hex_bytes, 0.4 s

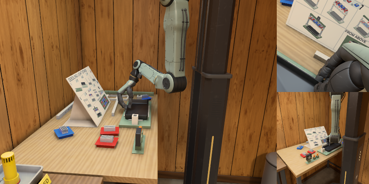R -63 441 1253, 20 96 -20, -98 20 -1, 2, tips 22 45 149, 28 66 151, 5 65 149, -16 64 144. Base. Camera 489, 0 27 96, 100 -1 0

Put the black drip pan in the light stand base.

800800800800800800C787E677E7F47F48987F28008AA80280089A80D800800800
